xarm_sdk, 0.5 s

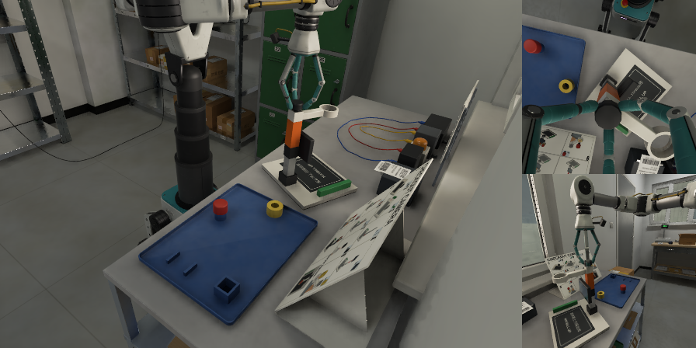R 507 -25 1032, 0 1 -100, 23 97 1, 32, tips 0 -24 199, 19 10 199, -20 11 199. Base. Camera 995 -804 1407, -50 65 -56, 77 64 6
arm.set_servo_cartesian([507.0, -24.5, 1031.9, 179.7, 0.0, 166.9])
arm.set_gripper_position(157)
arm.move_thumb(0.0, -23.6, 198.5)
arm.move_index(18.8, 10.3, 199.3)
arm.move_middle(-19.9, 11.1, 198.9)
base.move(0.0, 0.0, 0.0)

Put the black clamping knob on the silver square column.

arm.set_servo_cartesian([507.2, -24.7, 1031.0, 179.6, -0.1, 191.6])
arm.set_gripper_position(203)
arm.move_thumb(0.0, -28.8, 198.7)
arm.move_index(24.0, 13.4, 199.6)
arm.move_middle(-24.4, 13.4, 199.1)
base.move(-0.1, -0.1, 0.0)
